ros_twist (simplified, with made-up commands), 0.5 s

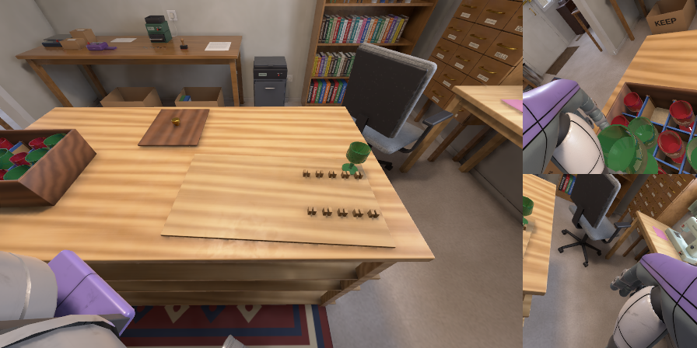R 345 -340 291, 0 0 -100, 100 0 0, 96, tips 15 -12 123, 21 106 124, 4 106 125, -13 107 122. L 105 806 227, 1 -1 -100, -10 -100 1, 34, tips 14 -14 124, 15 -79 125, 7 -45 63, -11 -43 56. Base. Head 30 48. Camera 165 40 458, 58 34 -74, 50 -87 0

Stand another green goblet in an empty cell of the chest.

right_twist: {linear: {x: 0.000, y: 0.000, z: 0.000}, angular: {x: 0.00, y: 0.00, z: 0.00}}
right_gripper: {position: 0.096}
right_thumb: {thumb_x: 0.000, thumb_y: 0.000, thumb_z: 0.000}
right_index: {index_x: 0.000, index_y: 0.000, index_z: 0.000}
right_middle: {middle_x: 0.000, middle_y: 0.000, middle_z: 0.000}
right_ring: {ring_x: 0.000, ring_y: 0.000, ring_z: 0.000}
left_twist: {linear: {x: -0.052, y: 0.068, z: -0.030}, angular: {x: -0.01, y: 0.01, z: 0.20}}
left_gripper: {position: 0.019}
left_thumb: {thumb_x: 0.000, thumb_y: 0.000, thumb_z: 0.000}
left_index: {index_x: 0.000, index_y: 0.000, index_z: 0.000}
left_middle: {middle_x: 0.000, middle_y: 0.000, middle_z: 0.000}
left_ring: {ring_x: 0.000, ring_y: 0.000, ring_z: 0.000}
cmd_vel: {linear: {x: 0.000, y: 0.000}, angular: {z: 0.000}}
head: {pan: 0.00, tilt: 0.00}
